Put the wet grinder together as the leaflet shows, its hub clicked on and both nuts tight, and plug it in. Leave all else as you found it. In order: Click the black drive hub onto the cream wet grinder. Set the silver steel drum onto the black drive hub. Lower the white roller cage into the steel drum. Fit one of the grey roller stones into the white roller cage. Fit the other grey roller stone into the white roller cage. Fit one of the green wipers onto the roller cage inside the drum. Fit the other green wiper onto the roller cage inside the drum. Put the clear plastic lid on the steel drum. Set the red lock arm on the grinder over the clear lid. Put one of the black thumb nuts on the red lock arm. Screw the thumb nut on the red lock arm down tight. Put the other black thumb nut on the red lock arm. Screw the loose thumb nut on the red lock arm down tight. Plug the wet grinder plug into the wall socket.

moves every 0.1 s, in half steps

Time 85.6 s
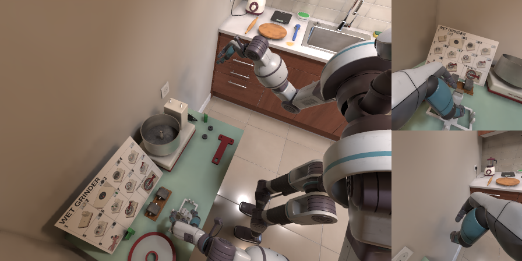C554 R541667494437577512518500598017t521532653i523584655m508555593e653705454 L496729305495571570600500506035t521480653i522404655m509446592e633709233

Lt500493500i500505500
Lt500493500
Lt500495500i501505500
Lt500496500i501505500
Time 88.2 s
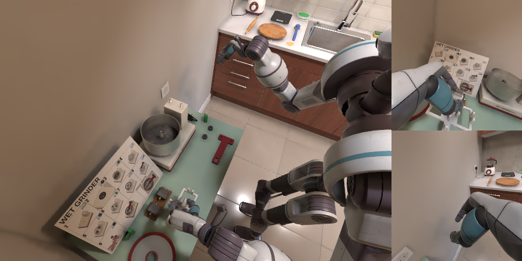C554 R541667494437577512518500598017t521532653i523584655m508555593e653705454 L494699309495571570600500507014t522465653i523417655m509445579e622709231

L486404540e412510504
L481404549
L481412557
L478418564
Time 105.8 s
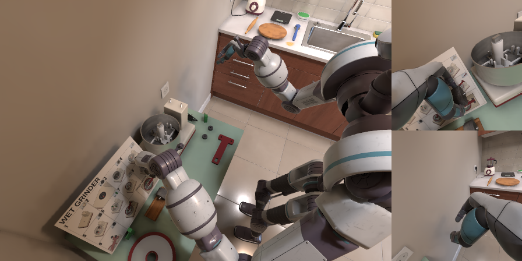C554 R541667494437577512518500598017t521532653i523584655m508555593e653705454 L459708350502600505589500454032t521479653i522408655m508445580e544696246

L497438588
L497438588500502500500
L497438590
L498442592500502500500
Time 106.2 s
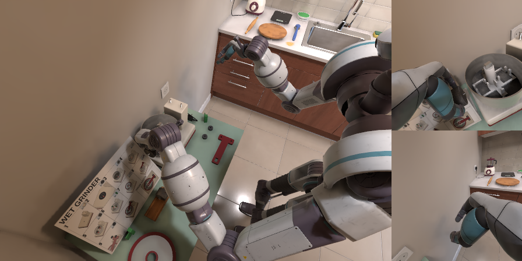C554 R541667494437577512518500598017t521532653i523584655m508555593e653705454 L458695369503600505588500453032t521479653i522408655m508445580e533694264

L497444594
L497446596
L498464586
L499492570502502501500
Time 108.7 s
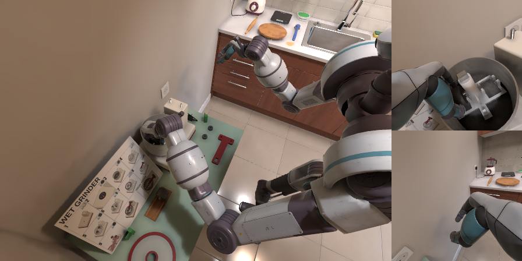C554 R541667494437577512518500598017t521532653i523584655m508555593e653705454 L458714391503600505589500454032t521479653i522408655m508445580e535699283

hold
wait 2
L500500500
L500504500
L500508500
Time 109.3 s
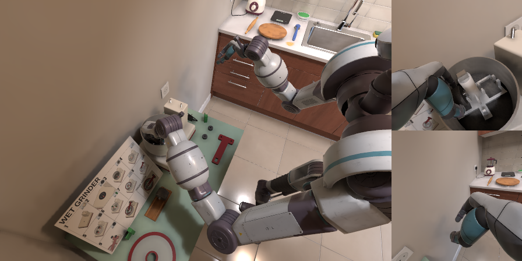C554 R541667494437577512518500598017t521532653i523584655m508555593e653705454 L458715391503600505589500454032t521479653i522408655m508445580e535699283

L500508500
L500508500
L500510500
L502510501
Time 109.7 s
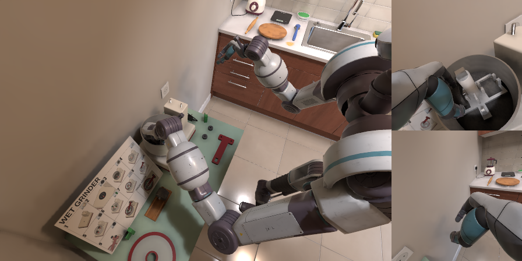C554 R541667494437577512518500598017t521532653i523584655m508555593e653705454 L458717391503600505589500454032t521479653i522408655m508445580e536700283

L502510501
L500510500e498500495
L501510498e498498495
L501508498
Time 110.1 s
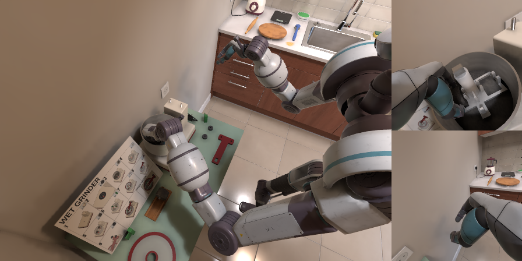C554 R541667494437577512518500598017t521532653i523584655m508555593e653705454 L458720391503600505589500454032t521479653i522408655m508445580e536700282

L500504500
L500504500
L500498500
hold
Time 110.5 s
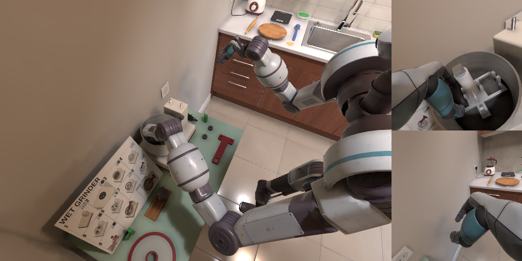C554 R541667494437577512518500598017t521532653i523584655m508555593e654705454 L458720391503600505589500454032t521479653i522408655m508445580e536700282

hold
R500498500
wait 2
L500500500t502482497i502518497m500499499
Lt501492499i501508499m500500499
Lt500501500i500499500m500501500
Lm500501501
hold
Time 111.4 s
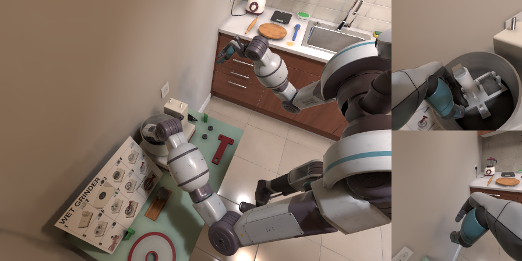C554 R541667494437577512518500598017t521532653i523584655m508555593e653705454 L458720391503600505589500454034t521480653i522406655m508445579e536700282

Lt500501500i500499500
Lt500502500i500499500
Lt500505500i500494500m500500502
Lt500507500i500491500m500501507
Lt500505500i500493500m500500507
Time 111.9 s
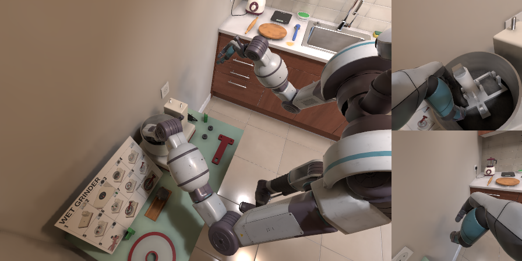C554 R541667494437577512518500598017t521532653i523584655m508555593e653705454 L458720391503600505589500454043t521486653i521399655m508446584e536700282

Lt500502500i500497500m500500508
Lm500500507
hold
hold
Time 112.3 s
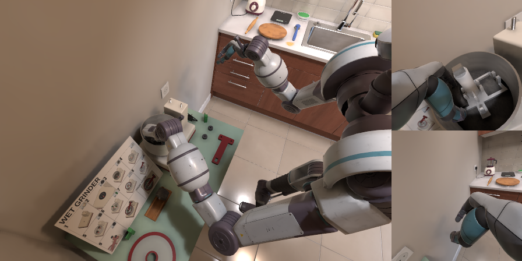C554 R541667494437577512518500598017t521532653i523584655m508555593e653705454 L458720391503600505589500454045t521487653i521397655m508446592e536700282

L500476500t500502500i500498500
L500450500t500504500i500495500
L500424500t500504500
L501414498i500497500m500500501
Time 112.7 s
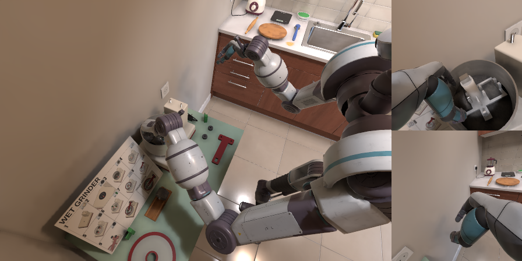C554 R541667494437577512518500598017t521532653i523584655m508555593e653705454 L458709391502600506589501455051t521490653i521393655m508446592e534698283

L503414480498500499500
L509428456497500501500
L513462426496500501500
L515496406496500501500
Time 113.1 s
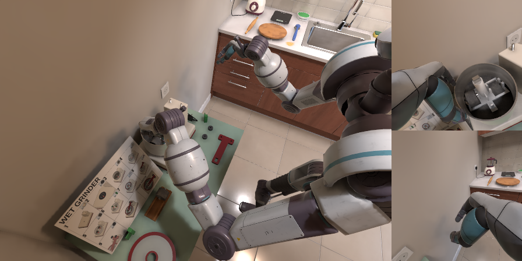C554 R541667494437577512518500598017t521532653i523584655m508555593e653705454 L460697380501600504589501455051t521491653i521392655m508446593e530695278

L514518397496500501500
L513528399496500501500e533504403
L514538403496500501500
L515548408496500501500
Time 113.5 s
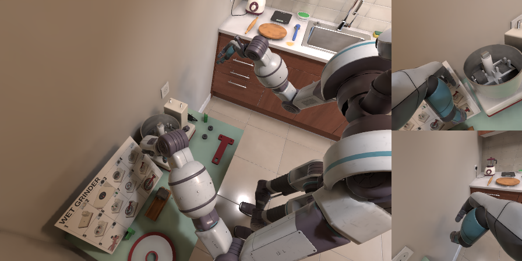C554 R541667494437576512518500598017t521532653i523584655m508555593e653705454 L463703359500600501589501455051t521491653i521392655m508446593e538696258

L515556412496500501500
L514560416495500502500
L513568420495502502500
L511574425496502501500
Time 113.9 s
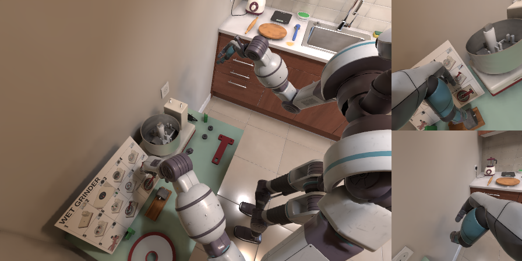C554 R541667494437576512518500598017t521532653i523584655m508555593e654705454 L466717341498600498589501454051t521491653i521392655m508446593e549697240

L511572438496500501500
L508564452
L505554466497500501500
L504546476497500501500
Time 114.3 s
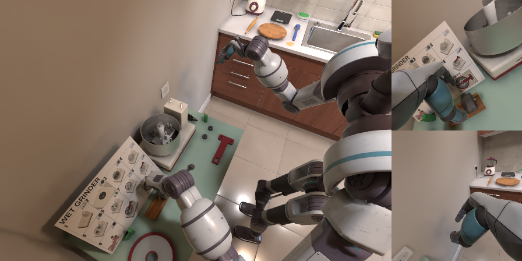C554 R541667494437577512518500598017t521532653i523584655m508555593e653705454 L467728332498600496589500454051t521491653i521392655m508446593e558697231

L501532484
L501520490
L499508496
hold
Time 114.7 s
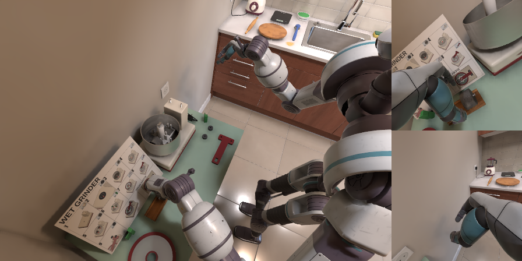C554 R541667494437577512518500598017t521532653i523584655m508555593e653705454 L468733330497600495589500454051t521491653i521392655m508446593e560697229

hold
hold
L501514504500498500500
L501530509
L504544512500498500500
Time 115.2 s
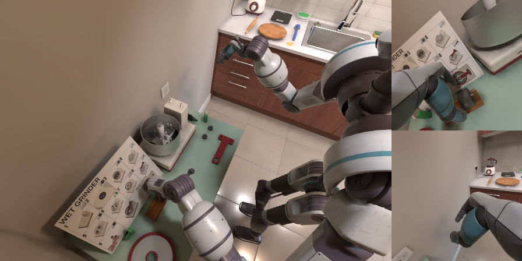C554 R541667494437577512518500598017t521532653i523584655m508555593e653705454 L468737331498600495589500455051t521491653i521392655m508446593e561698230

L502546511499496502500
L505544510
L504534508e505506504
L503522503
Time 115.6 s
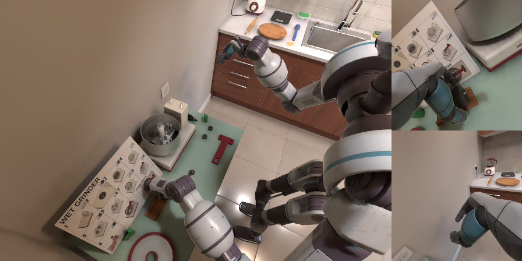C554 R541667494437577512518500598017t521532653i523584655m508555593e653705454 L469746333497600495590500456051t521491653i521392655m508446593e564701233

L501512503
hold
L500502500
hold
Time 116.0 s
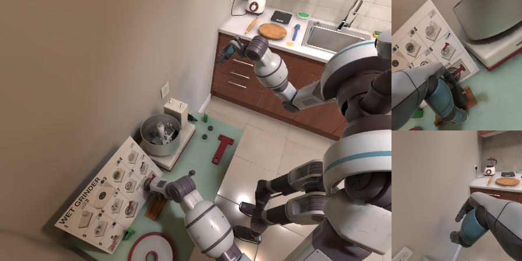C554 R541667494437577512518500598017t521532653i523584655m508555593e653705454 L469747333497600495590500456051t521491653i521392655m508446593e564701233

hold
Lt500498500i500502500
Lt500495500i500505500
hold
Lt501495500i500505500
Lt501496500i500505500
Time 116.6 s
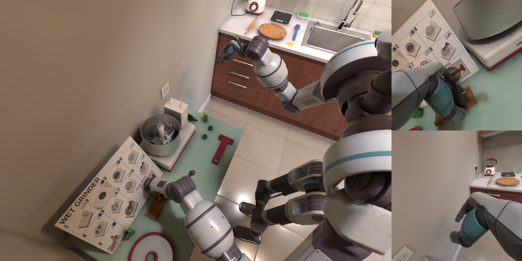C554 R541667494437577512518500598017t521532653i523584655m508555593e653705454 L469747333497600495590501456044t521486653i521397655m508446593e564701233

Lt500496500i500505500
Lt500496500i500505500
Lt500496500i500505500
Lt500496500i500505500
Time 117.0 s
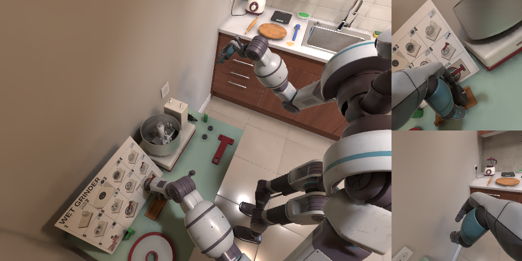C554 R541667494437577512518500598017t521532653i523584655m508555593e653705454 L469747333497600495590501456037t522482653i521403655m508446593e564701233

Lt500496500i500505500
Lt500501500i500501500
Lt501494499i501507499m500500498
Lt501487498i502514498m500501496
Lt501481497i502519497
Lm500500496
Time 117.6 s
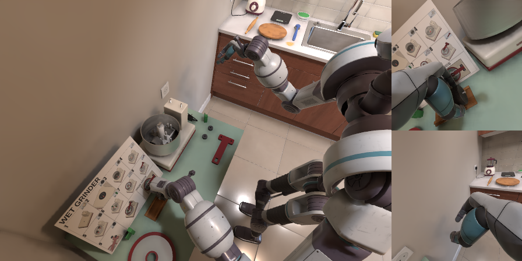C554 R541667494437577512518500598017t521532653i523584655m508555593e653705454 L469747333497600495590501456032t522479653i522406655m508446590e564701233

Lt501481497i503520497m500500496
Lm500500496
Lm500500496
Li502519496m500500496
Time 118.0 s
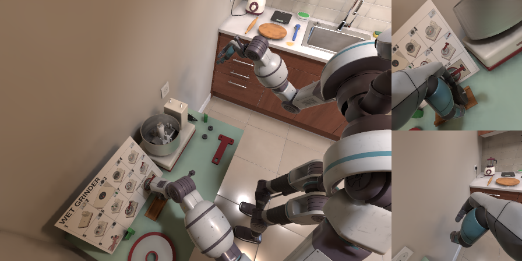C554 R541667494437577512518500598017t521532653i523584655m508555593e653705454 L469747333497600495590501456032t522479653i522407655m508447586e564701233

L500496500
L500474500m500500496
L499448502
L498420506
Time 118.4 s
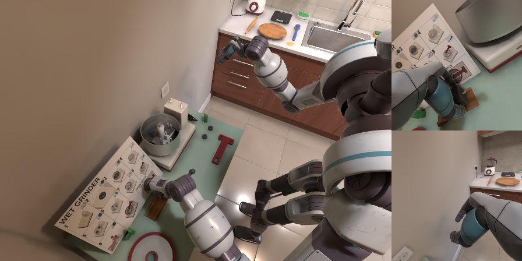C554 R541667494437577512518500598017t521532653i523584655m508555593e653705454 L468742333497600495590501456032t522479653i522408655m509446581e563700232

L501406511t501480497m500498498
L500396523
L500396536
L500400551
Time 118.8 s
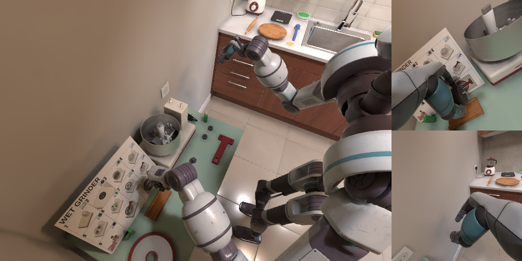C554 R541667494437577512518500598017t521532653i523584655m508555593e653705454 L469722337497600495590501456033t522479653i522408655m508444579e555698236

L500406563
L500414574
L499422582
L499430589
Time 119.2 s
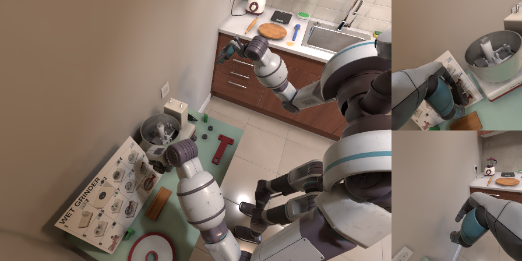C554 R541667494437577512518500598017t521532653i523584655m508555593e653705454 L468703352497600495590501456033t522479653i522408655m508444579e542698251

L502438594
L501444597
L500450599
L500458604e457480600
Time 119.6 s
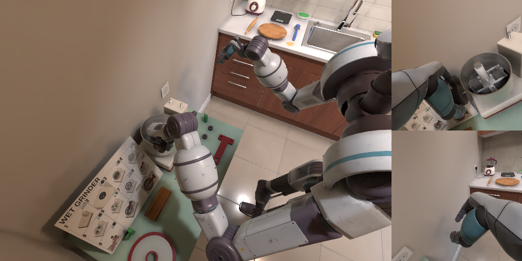C554 R541667494437577512518500598017t521532653i523584655m508555593e653705454 L468692372497600495590500456033t522479653i522408655m508444579e532696272

L500464606e464478600
L499470608500500500500e470478600
L501476608e477478598
L501484608e470466583
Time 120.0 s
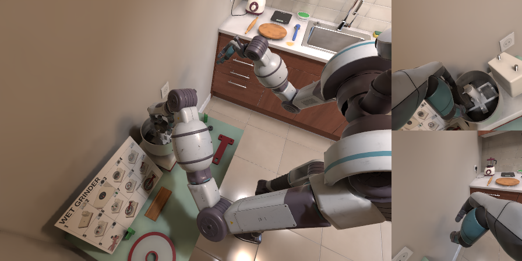C554 R541667494437577512518500598017t521532653i523584655m508555593e653705454 L468686395498600494590499457033t522479653i522408655m508444579e525691294

L502494606e453446556
L500516587e460450531
L498534561e476468513
L499546529e494494498
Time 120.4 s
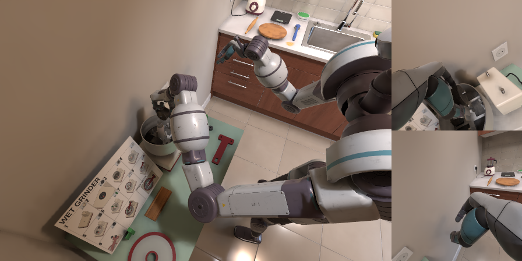C554 R541667494437577512518500598017t521532653i523584655m508555593e653705454 L468689414497600493590500457033t522479653i522408655m508444579e517681303

L500546506e506512487
L501536496e512516485
L501520498e508510490
L500506500
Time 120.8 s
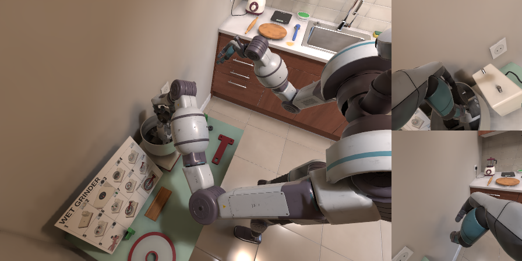C554 R541667494437577512518500598017t521532653i523584655m508555593e653705454 L468696415497600494590500456033t522479653i522408655m508444579e519683301

hold
hold
hold
L503512497
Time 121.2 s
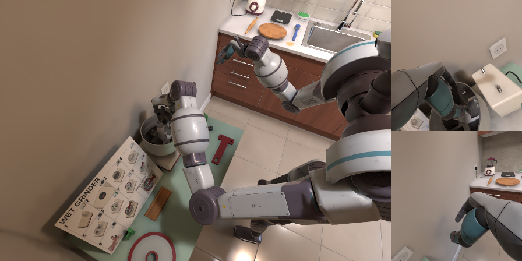C554 R541667494437577512518500598017t521532653i523584655m508555593e653705454 L468697415497600495590500456033t522479653i522408655m508444579e519683301

L508528494500502500500
L510544495
L508548496500502500500
L503548497
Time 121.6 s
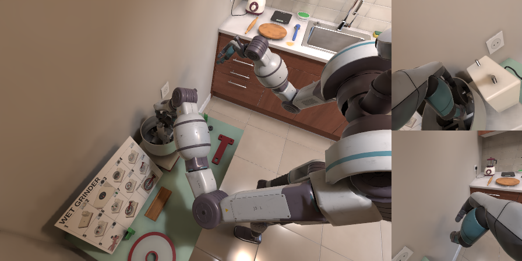C554 R541667494437577512518500598017t521532653i523584655m508555593e653705454 L470706414497600495589500455033t522479653i522408655m508444579e522687299

L501546498
L500538500
L500528500
L500518500
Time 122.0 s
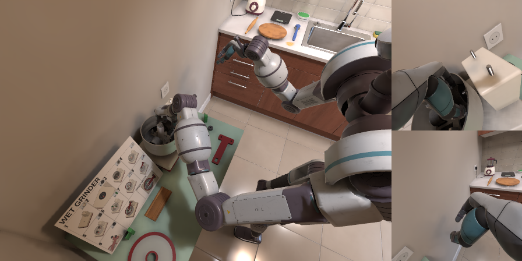C554 R541667494437577512518500598017t521532653i523584655m508555593e653705454 L470714414497600495589500455033t522479653i522408655m508444579e524690297

L501512498
hold
hold
hold
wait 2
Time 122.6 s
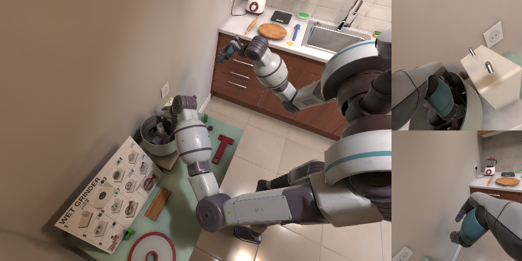C554 R541667494437577512518500598017t521532653i523584655m508555593e653705454 L470715414497600495589500455033t522479653i522408655m508444579e525690297

L500500500e495496496
L500504500
L500508500
L502510501
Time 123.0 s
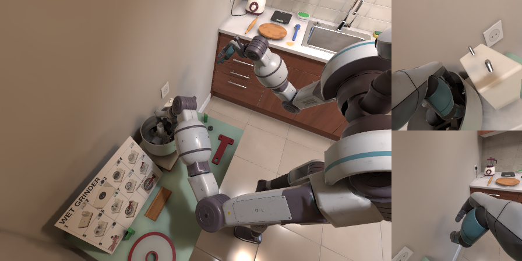C554 R541667494437577512518500598017t521532653i523584655m508555593e653705454 L470717414497600495589500455033t522479653i522408655m508444579e525690297

L502510501
L502510501
L500510500
L500508500
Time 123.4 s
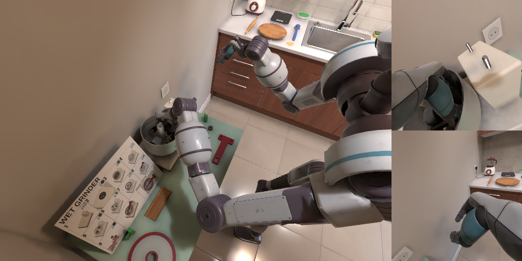C554 R541667494437577512518500598017t521532653i523584655m508555593e653705454 L470719414497600495589500455033t522479653i522408655m508444579e526691296

L500508500
L500510500
L500508500
L500506500
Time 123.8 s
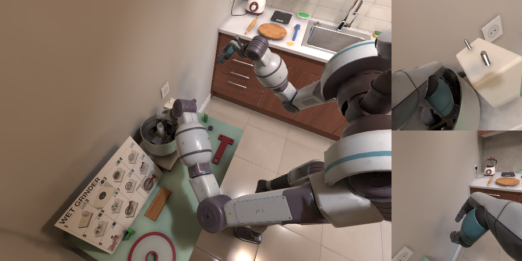C554 R541667494437577512518500598017t521532653i523584655m508555593e653705454 L470721414497600495589500455033t522480653i522408655m508444579e526692296

L500504500
L503506499
L500498500
hold
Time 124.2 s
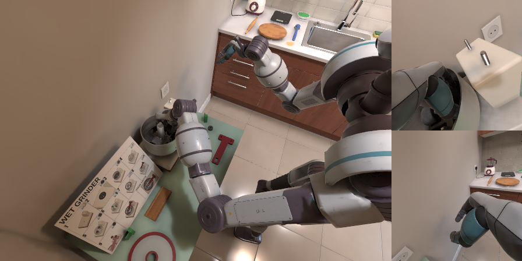C554 R541667494437577512518500598017t521532653i523584655m508555593e653705454 L470721414497600495589500455033t521479653i522407654m508444579e526692296

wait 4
L500500500t501488498i501511498
Lt500498500i500502500
Lt500501500i500499500
hold
Lt500501500i500499500
hold
Lt500504500i500496500
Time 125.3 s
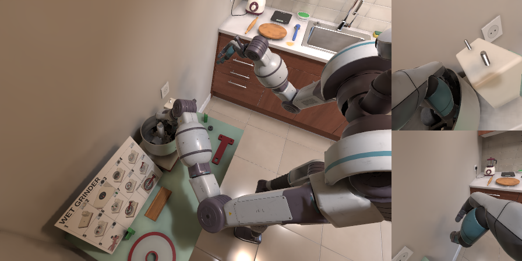C554 R541667494437577512518500598017t521532653i523584655m508555593e653705454 L470721414497600495589500455037t521482653i521405655m508444579e526692296

Lt500507500i500491500m500501506
Lt500506500i500492500m500502509
Lt500502500i500496500m500502509
Lm500500508
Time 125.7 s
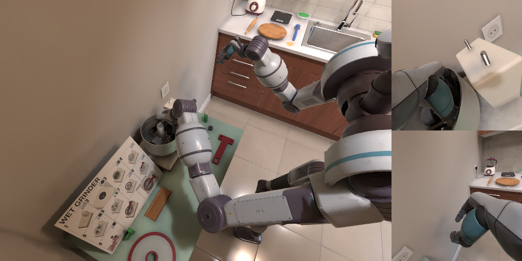C554 R541667494437577512518500598017t521532653i523584655m508555593e653705454 L470721414497600495589500455045t521488653i521397655m508446587e526692296

hold
Lm500499504
hold
hold
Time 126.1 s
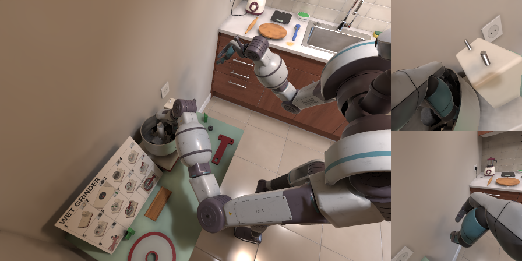C554 R541667494437577512518500598017t521532653i523584655m508555593e653705454 L470721414497600495589500455045t521487653i521397655m508446592e526692296

R510500520 L500476500t500497500i500503500
R521500543 L500448500t500494500i500506500
R532500566e537490510 L502422501t500490500i500509500
R539502577e543486510 L501412504t500489500i500510500
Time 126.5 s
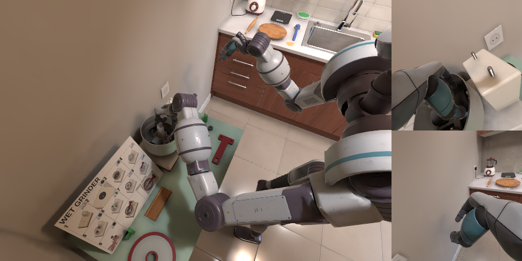C554 R546667504437577512518500598017t521532653i523584655m508555593e658704455 L470709414497600495589501455034t521480653i521404655m508446593e524689297

R540500579e539488509 L490410522500498500500t500499500i500502500
R537500572e533490507 L478414545501494498500t501493499i501508499m500500498
R529504558e525492507 L479430567501490498500t500501500i500502500m500500501
R522502548e518494504 L487434582500488500500t500497500i500504500m500500501
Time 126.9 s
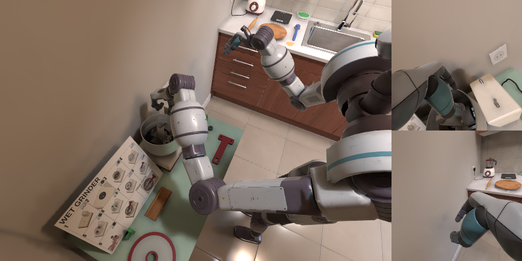C554 R553667518437577511518500598017t521532653i523584655m508555593e665702457 L466692424498600496592500460026t522475653i522410654m509446592e518681309

R514500532e512496502 L506444589500488500500
R511500518 L526456591502488501500t500492499i501509499m500500498
R506498508 L548472588502486501500t500499500i500501500m500499500e513472587
L565488581502486501500t500498500i500502500m500500501e500462568
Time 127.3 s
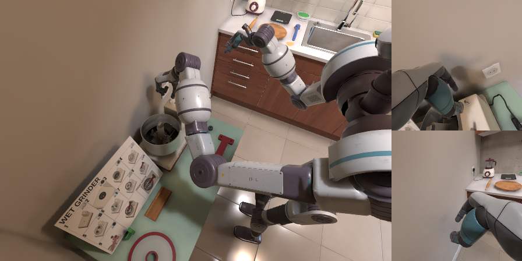C554 R555668522437577512518500598017t521532653i523584655m508555593e666701457 L473685443499600496595500469021t521471653i522414654m509445592e519673329

L577506571501486503500t500502501i500496501m500500501e489454545
L581522559502486501500i500498500e485454533
L586538544503486499500e487460525
L588548534503486499500e488466521
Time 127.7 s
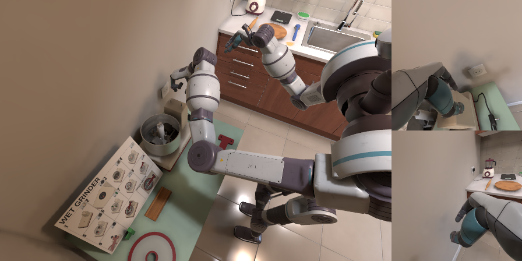C554 R555668522437577512518500598017t521532653i523584655m508555593e666701457 L491691455499600497598501479024t521473654i523412655m509446593e517664338

L587554523503486499500e492468518
L584564514503486499500e492472518
L578568506503486499500e492472516
L577574499501486498500e494474519
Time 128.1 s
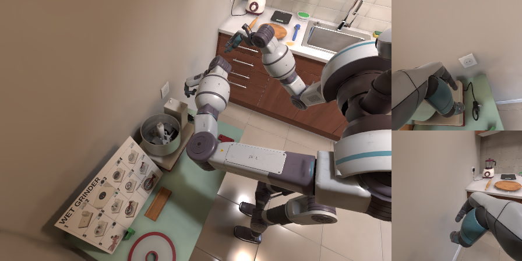C554 R555668522437577512518500598017t521532653i523584655m508555593e666701457 L507703458498600499599501488024t521473654i523412655m509446593e515658341

L572576493501486498500e498476518
L570580488501486496500e511506512
L558572484501488496500e521532505
L550568483501492498500e525544500
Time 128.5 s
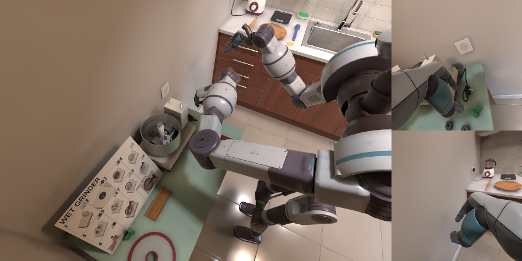C554 R555668522437577512518500598017t521532653i523584655m508555593e666701457 L522721455500600500600500499024t521473654i523412655m509446593e517659344

L537552485500494500500
L527542488501494498500e525540496
L520530492e521534494
L513520494e511520498
